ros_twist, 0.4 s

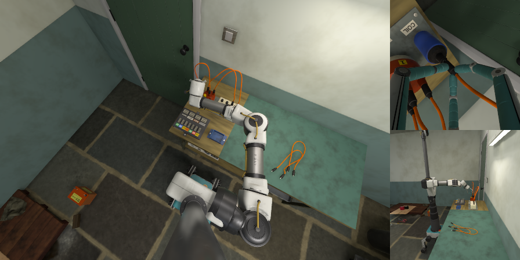R 673 344 168, 60 29 -75, 68 31 67, 12, tips 0 -20 200, 9 1 196, -8 1 196. Base. Camera 43 25 1068, 32 17 -93, 47 -88 0

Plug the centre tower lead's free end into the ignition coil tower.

twist: {linear: {x: -0.010, y: -0.006, z: -0.043}, angular: {x: 0.00, y: 0.00, z: 0.00}}
gripper: {position: 0.012}
thumb: {thumb_x: 0.000, thumb_y: 0.000, thumb_z: 0.000}
index: {index_x: 0.000, index_y: 0.000, index_z: 0.000}
middle: {middle_x: 0.000, middle_y: 0.000, middle_z: 0.000}
cmd_vel: {linear: {x: 0.000, y: 0.000}, angular: {z: 0.000}}
